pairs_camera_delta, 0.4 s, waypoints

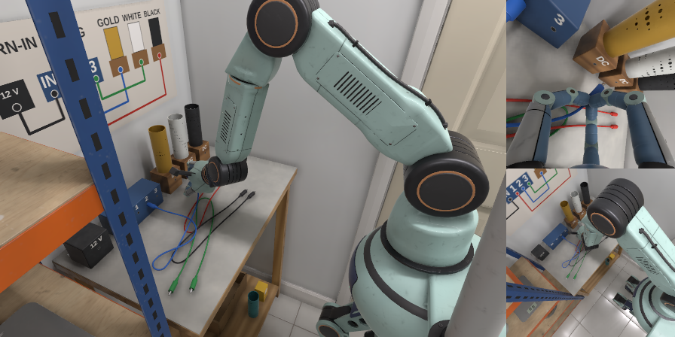R -186 39 925, -50 15 85, 48 -77 42, 1, tips 0 -9 133, 5 3 130, -8 6 133. Base. Camera 627, 0 -82 -57

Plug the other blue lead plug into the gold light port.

position x=-1 y=+10 z=+18 rotation rx=-4.7 ry=-9.3 rz=-12.3 grip=-1 thumb thumb_x=+0 thumb_y=+11 thumb_z=-9 index index_x=-11 index_y=-6 index_z=-9 middle middle_x=+15 middle_y=-10 middle_z=-14 | base forward=+0 left=+0 turn_left=+0.0
